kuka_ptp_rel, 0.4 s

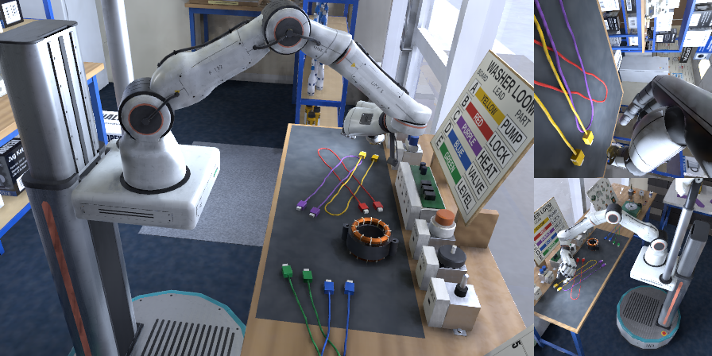R joints -16 53 76 -90 -98 18, 601 403 937, 19 75 -63, -96 28 5, 26, tips 21 33 176, 21 99 178, 9 62 106, -14 57 94, -30 56 84. Torso joints 573. Base. Camera 434 -894 1555, -9 85 -52, 99 12 3

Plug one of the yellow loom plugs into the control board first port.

PTP_REL {A1 0.45, A2 1.82, A3 2.66, A4 -0.41, A5 4.06, A6 -5.61}
